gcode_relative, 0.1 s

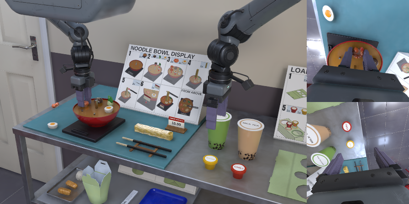R 268 -304 1079, 0 0 -100, -100 -7 0, 94. L 338 300 964, 1 1 -100, 100 3 1, 34. Base. Camera -658 -633 1556, 78 47 -40, 52 -86 1

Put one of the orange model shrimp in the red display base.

T2 G91 G1 X0.0 Y0.0 Z0.0 A0.0 B0.0 C0.0 S43.9
